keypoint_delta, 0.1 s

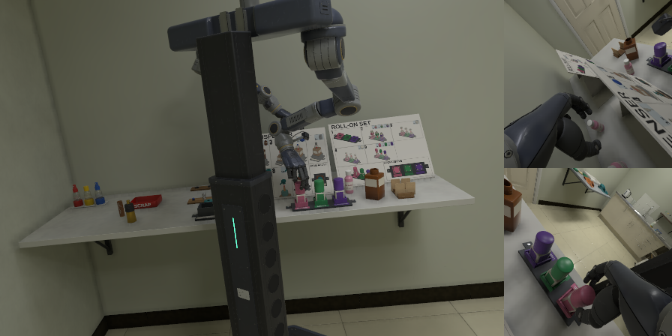R 136 439 1437, 0 100 0, 34 0 -94, 47, tips 15 16 124, 24 78 126, 7 78 125, -10 40 66, -21 39 60. L 150 308 1779, 1 100 1, -99 1 11, 50, tips 16 -14 124, 24 -79 125, 6 -79 125, -10 -40 66, -21 -39 60. Base. Camera 532, -3 24 97, 99 12 0

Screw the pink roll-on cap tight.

R499500500500500490502500511t500505500i500495500m500496500r500500500l500500499 L500500500496500501505500500t500500500i500499500m500499500r500500500l501500499
